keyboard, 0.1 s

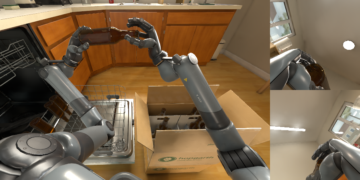R -17 90 420, -95 -30 -5, 15 -60 78, 42, tips 17 18 124, 26 76 125, 6 76 125, -13 40 66. L -195 124 452, 86 -39 -33, -3 60 -80, 49, tips 16 -15 124, 27 -80 125, 6 -81 124, -13 -42 57. Base. Head 24 42. Camera 994, 0 67 74, 100 0 0

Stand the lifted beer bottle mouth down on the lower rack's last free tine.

R> d1 L> x15
